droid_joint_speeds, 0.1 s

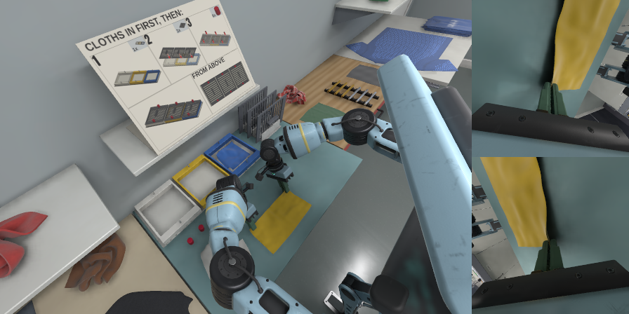R joints 112 14 -114 61 120 -88 -49, 509 -122 25, -47 1 -88, 88 0 -47, 2. L joints 108 11 -107 58 115 -92 -46, 507 96 27, -48 1 -88, -88 -1 48, 3. Torso joints 432. Base. Camera 279 320 821, 50 -42 -76, -72 -69 -9

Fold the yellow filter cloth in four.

[0.00, 0.00, 0.00, 0.00, 0.00, 0.00, 0.00, 0.85, 0.00, 0.00, 0.00, 0.00, 0.00, 0.00, 0.00, 0.86, 0.000, 0.000, 0.000, 0.00]
